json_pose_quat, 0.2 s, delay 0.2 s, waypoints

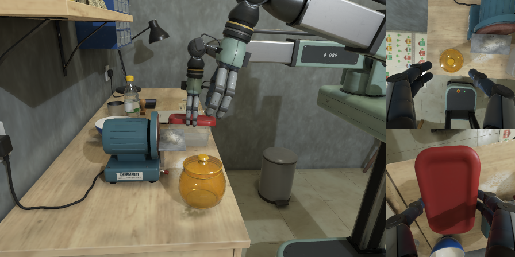R 680 -168 104, 5 9 -99, 13 99 10, 91, tips 0 -56 145, 12 52 147, -12 52 147. L 660 167 252, 29 5 -95, 1 -100 -5, 69, tips 0 44 145, 12 -43 147, -12 -43 146. Camera 748 724 418, -7 -93 -37, -100 7 2
{"right": {"position": [0.680, -0.168, 0.104], "rotation": [0.023, 0.065, 0.997, 0.047], "gripper": 0.091, "thumb": [0.000, -0.056, 0.145], "index": [0.012, 0.052, 0.147], "middle": [-0.012, 0.052, 0.147]}, "left": {"position": [0.660, 0.167, 0.252], "rotation": [0.023, -0.989, 0.000, -0.149], "gripper": 0.069, "thumb": [0.000, 0.044, 0.145], "index": [0.012, -0.043, 0.147], "middle": [-0.012, -0.043, 0.146]}}

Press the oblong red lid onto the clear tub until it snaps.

{"right": {"position": [0.688, -0.176, 0.103], "rotation": [0.024, 0.068, 0.996, 0.047], "gripper": 0.076, "thumb": [0.000, -0.019, 0.141], "index": [0.012, 0.022, 0.144], "middle": [-0.012, 0.022, 0.144]}, "left": {"position": [0.660, 0.167, 0.251], "gripper": 0.071, "thumb": [0.000, 0.045, 0.145], "index": [0.012, -0.044, 0.147], "middle": [-0.012, -0.044, 0.146]}}
